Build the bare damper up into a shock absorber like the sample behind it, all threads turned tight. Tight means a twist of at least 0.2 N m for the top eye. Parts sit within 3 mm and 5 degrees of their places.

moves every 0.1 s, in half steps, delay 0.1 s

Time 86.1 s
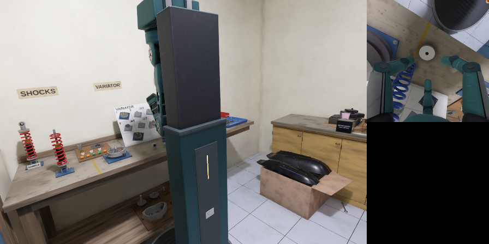C515 R462594538495600505416499445066t500459652i536521652m464521652e473564470

R505510504
hold
hold
hold
hold
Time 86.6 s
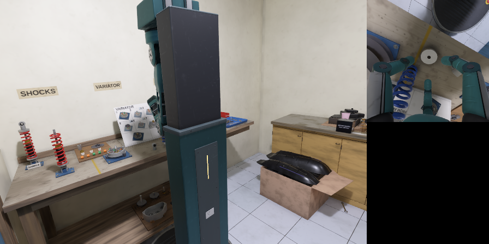C515 R463596539496600505415499447066t500459652i536521652m464521652e473564470

hold
R498500501
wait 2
R499504498
R499520498498500497500
R500540497495500496500t500504499i495497499m505497499
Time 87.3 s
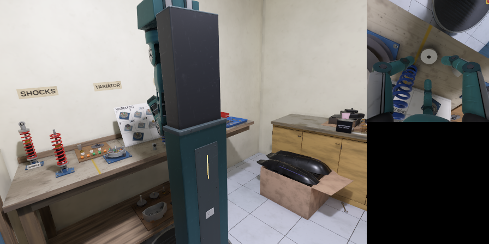C515 R463597539497600504415499447066t500459652i536521652m464521652e473564470

R502556499494500495500t500502500i498499500m502499500
R502562499495500496500t500502500i497499500m503498500
R499550498496500498500t500507499i492495498m508495498
R499534498t500501500i499499500m501499500
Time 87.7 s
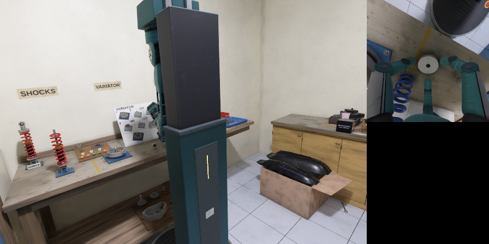C515 R463609538500600500415500447057t500462652i531518652m468518652e473564469

R500516500t500506499i493496499m507496499
R500506500t500498501i504502502m496502502
Rt500498501i504502501m497502501
hold
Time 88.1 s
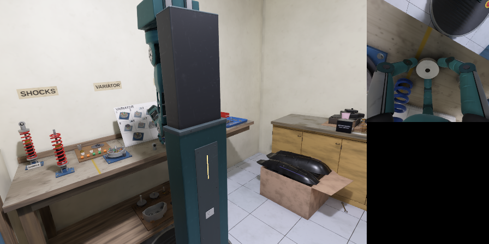C515 R463612538500600500415500447052t500465652i529517652m470517652e473564469

Rt500502500i497498500m503498500
Rt500505500
Rt500505500
Rt500505500i496498500m504498500
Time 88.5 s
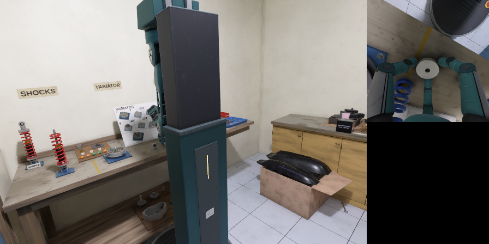C515 R463612538500600500415500447050t500466652i529517652m471517652e473564469

Rt500505500i496498500m504498500
Rt500501500i499500500m501500500
Rt500506498i492495497m508495497
Rt500513495i484491493m516491493
R500496500t500517493i479488490m521488490
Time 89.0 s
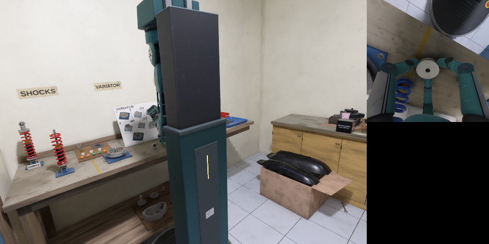C515 R463612538500600500415500447045t500469653i527515652m473515652e473564469

R499476498502496499500
R496450498503492500500
R482424493507480502500m519489492
R468410487510470503500
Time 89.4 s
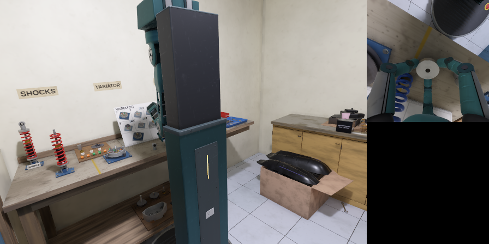C515 R462605538500600501418500443043t500470652i526515652m474515652e473564469

R452412479510464500500
R441422477508462501500
R431434477507460502500
R424440474507460502500
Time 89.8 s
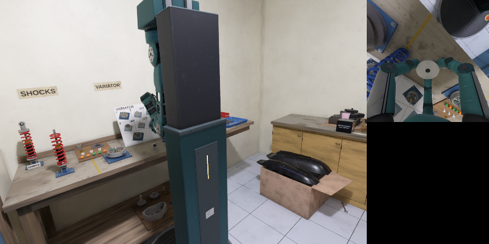C515 R450586533497600509438505422043t500470652i526515652m474515652e472564468

R421446471506460501500
R419450468504460502500
R413452467502460503500
R412454466502460503500
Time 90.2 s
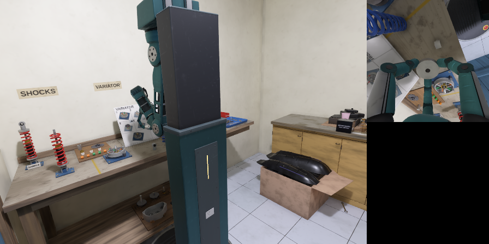C515 R433575527493599511463508408043t500470652i526515652m474515652e466563470

R411456464502460503500
R409458461502462503500
R405458459502462503500
R403460457501460502500
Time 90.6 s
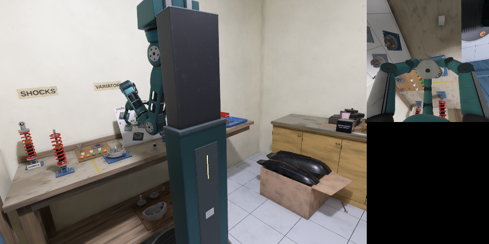C515 R413566519489599511490510401043t500470652i526515652m474515652e455561473

R404462454500460500500
R404462452500462500500
R403462450500464500500
R403464447500464500500
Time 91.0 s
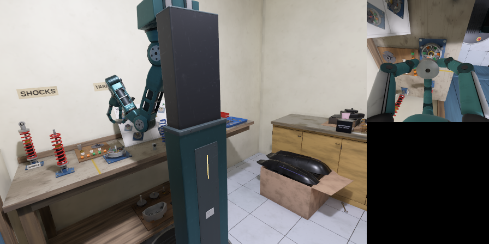C515 R396559510487599508514510402043t500470652i526515652m474515652e445557473

R403464447502464499500
R405466446502464499500
R405466443499464498500
R407468442499466498500
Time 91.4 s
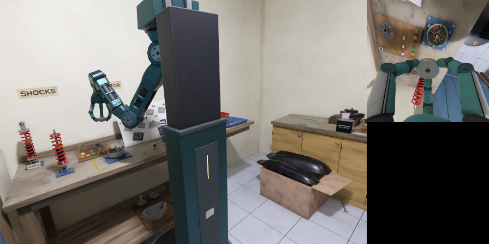C515 R376552499487599506539510409043t500470652i526515652m474515652e431550471

R407468439500466497500
R406470438500466497500
R409472435499464496500
R409476435500464493500
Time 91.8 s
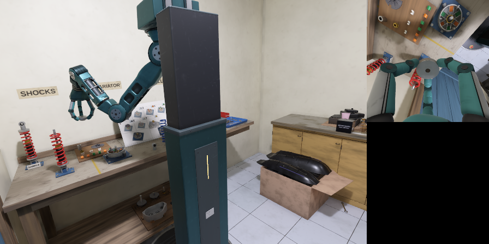C515 R354545484490599502563508423043t500470652i526515652m474515652e415538465

R411482434500464493500
R416490433500464493500
R427502439500464493500
R443514450500468493500
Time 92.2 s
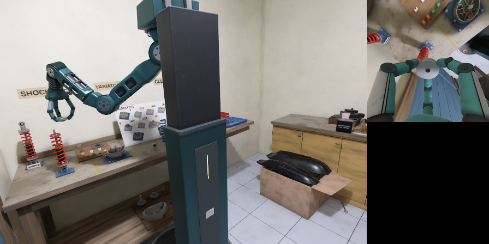C515 R337543471497600501582503442043t500470652i526515652m474515652e406526460

R466526471498478494500
R482528486499488496500
R493520498
hold
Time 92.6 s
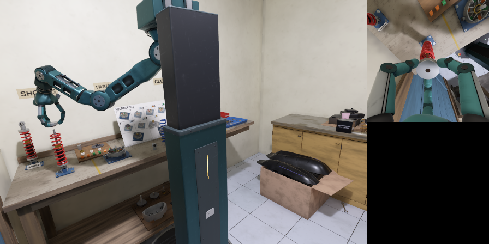C515 R332548466501600500587499452043t500470652i526515652m474515652e404523458

R501500502500500503500
hold
R501500502
hold
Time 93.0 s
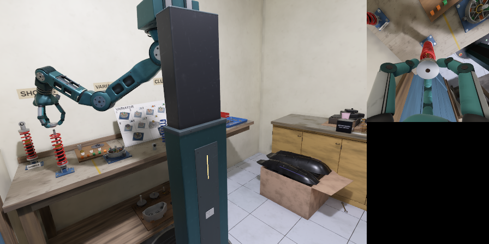C515 R332548466500600500588500452043t500470652i526515652m474515652e404524458

hold
R501500502
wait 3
R501506502
R501514502
R501516502
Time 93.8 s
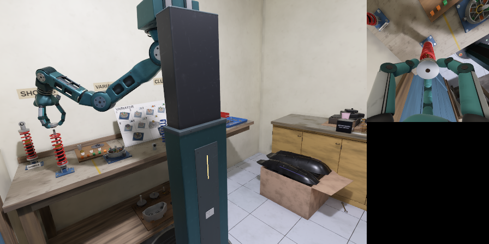C515 R332549467500600500587500452043t500470652i526515652m474515652e405524459

R500514500
R500510500
R500508500
R500506500
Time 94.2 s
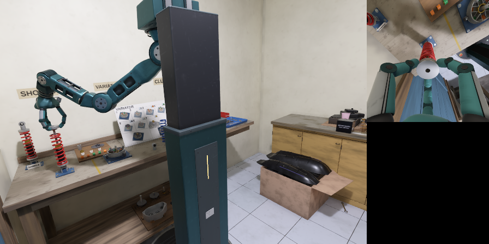C515 R332552467500600500587500452043t500470652i526515652m474515652e406526459

hold
R503500500
hold
hold
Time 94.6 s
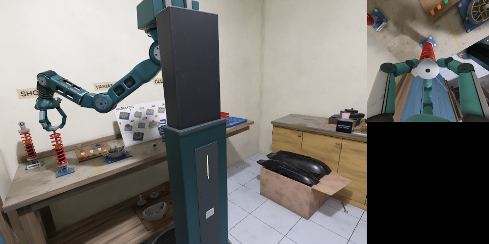C515 R332553467500600500587500452043t500470652i526515652m474515652e406526459

R500510500
R500520500
R500526500
R500524500
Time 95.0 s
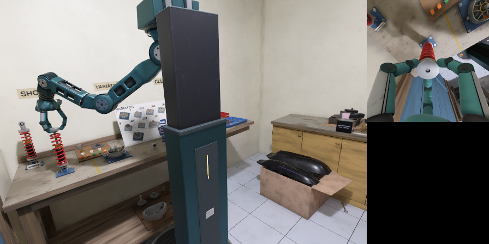C515 R332555467500600500587500452043t500470652i526515652m474515652e406527459

R501522502t500516494i481487491m519490492
R501518502i481487491m519490492
Ri481487491m519490492
R500504500i481487491m519490492
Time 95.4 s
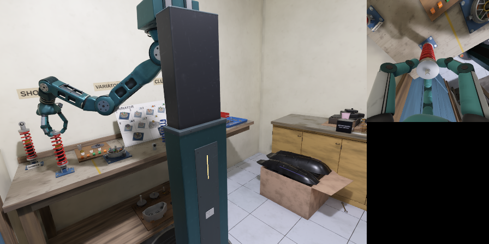C515 R332560467500600500588500452043t500470652i526515652m474515652e408529459

Ri481487491m519490492
Ri481487491m519490492
Rt500512496i485490494m515492495
R501500502t500504499i495497499m505497499
Rt500499500i501500500m499500500
R500500500t500499500
R500498500t500499500i501501500m499501500
R500496500t500498500i502501500m498501500
R500492500t500494500i505503500m495503500
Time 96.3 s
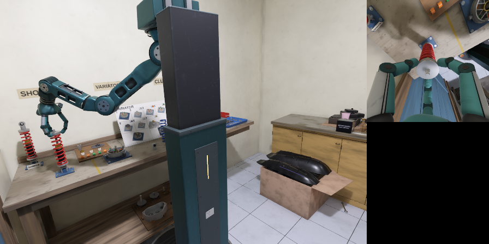C515 R332559467500600500587500452048t500467652i528516652m472516652e408529459

R500474500t500493500i506503500m494503500
R504456502t500495500
R519446508501504504500
R542452519500510507500
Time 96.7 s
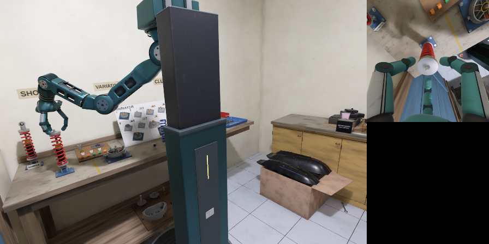C515 R332555467500600500587500452060t500461653i533519652m467519652e407527459

R571468532500518507500
R593486545500524507500
R603502551499526506500
R604514552500524503500
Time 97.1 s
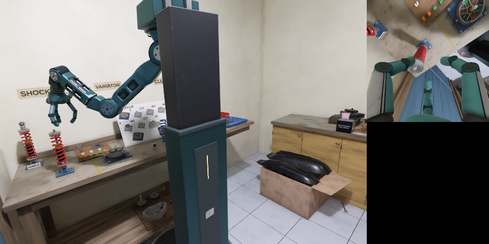C515 R345547473494600501581506442062t500460653i534520652m466520652e412535461

R601520552500522500500
R599524553499522498500
R599528553499522498500
R599532553500522497500
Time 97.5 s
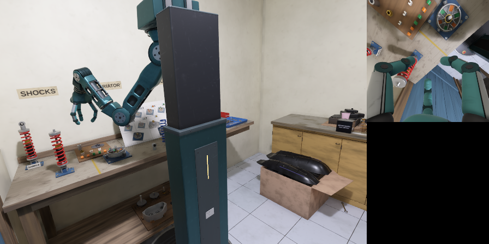C515 R368551485491600501569507428062t500460653i534520652m466520652e427548467

R598534554500522497500
R597534553500524497500
R597536553499524496500
R594540552499524496500
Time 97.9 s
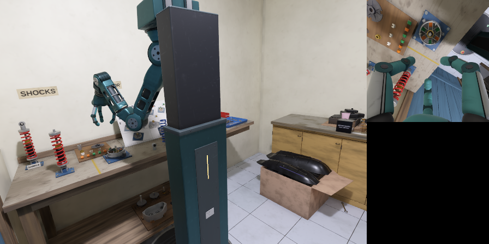C515 R386557495492600502558507419062t500460653i534520652m466520652e438555469

R593542551499526496500
R593544551500526497500
R591546549500528497500
R590548548499530496500
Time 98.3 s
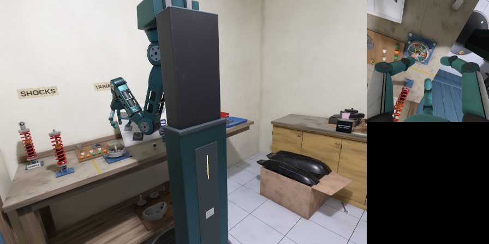C515 R406566505495600503543505410062t500460653i534520652m466520652e454561470

R590552548499530496500
R589556546498530497500
R587560543498530497500
R583562541498530497500
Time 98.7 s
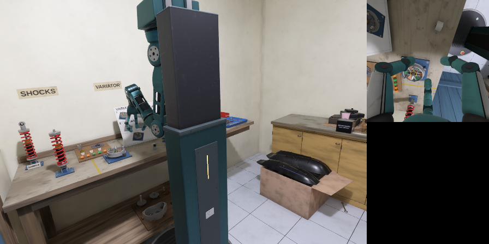C515 R424577515497600502522503403062t500460653i534520652m466520652e468564467

R573564535499528496500
R563562528499524496500
R543550518500516497500
R527534510499510498500
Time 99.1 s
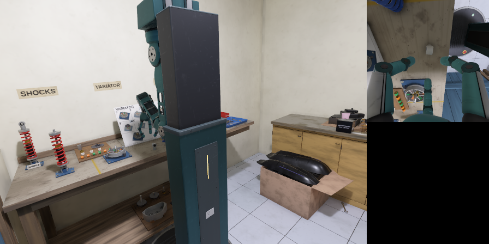C515 R440590522500600500503500400062t500460653i534520652m466520652e477565460

R512518503
hold
hold
hold
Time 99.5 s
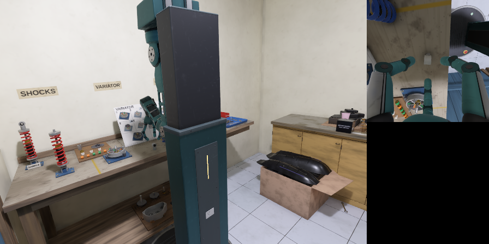C515 R444594524500600499498499400062t500460653i534520652m466520652e478565458

R500500500
R500504500t500503500i498499500m502499500
R499524498t500509500i493496500m507496500
R496546498t500502500i498499500m502499500
R497564500t500507498i491495498m509495498
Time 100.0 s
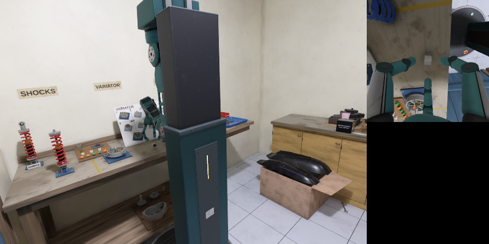C515 R444598524500600499498499400053t500466653i530518652m469518652e479565456

R498570501t500504500i497499500m503498500
R500560500i497498500m503498500
R502540499t500499501i501500501m500500501
R500518500t500506498i491495497m509495497
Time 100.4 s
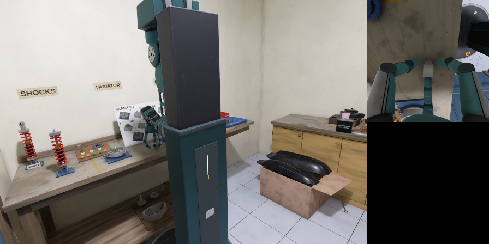C515 R443609524501600499498499400044t500470652i527515652m473515652e481564454

R500506500t500502500i499500500m501499500
Rt500504499i496498499m504498499
Rt500508498i491495497m509495497
Rt500501500i500500501m500500501
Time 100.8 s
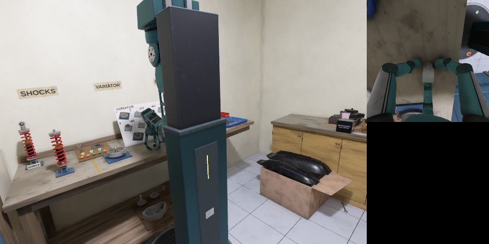C515 R443612524500600499498499400037t500473652i523513651m477513651e481564454

Rt500502501i500500502m500500502
Rt500501502i501500503m499500503
Ri498499501m502499501
Rt500504500i496498500m504498500
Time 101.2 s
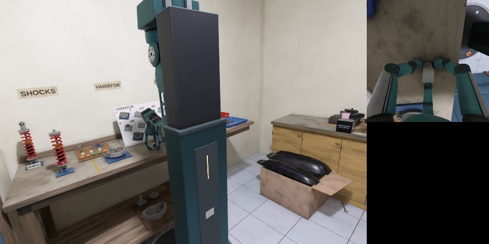C515 R443612524500600500498500400030t500477652i521512652m480512653e482564454

Rt500505500i496497500m505497500
Rt500505500i496498500
Rt500504500i496498500m504497500
Rt500499500i496497500m501500500
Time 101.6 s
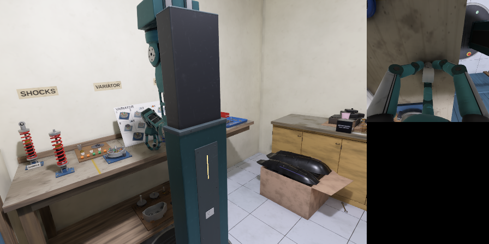C515 R443612524500600500498500400021t500482652i517510653m484509653e482564454

Rt500506497i493496496m508495496
Rt500518491i479488486m522487486
Rt500523487i474485481m528484480
R500496500
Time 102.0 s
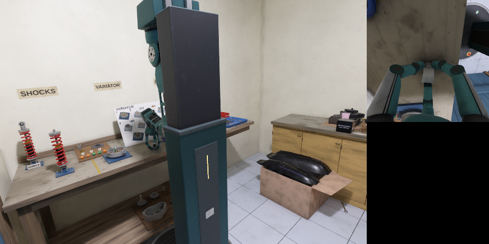C515 R443612523500600500498500400016t500484652i514508652m486508652e482564454

R500478500503500500500t500521488
R497454500
R483430490505494504500
R465414483506488505500
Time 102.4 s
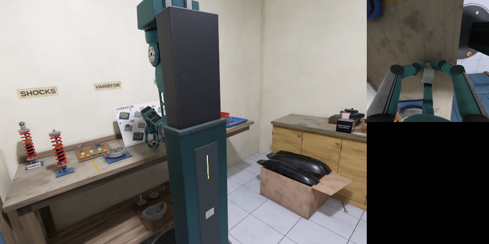C515 R443607523500600501498501400015t500484651i514508651m486508652e481564454

R447412475506482505500t500523486i472484479m529483477
R436418471505478504500t500526484i469482476m532481474
R428426466502476503500t500528482i466480472m535479470
R425430466502476503500
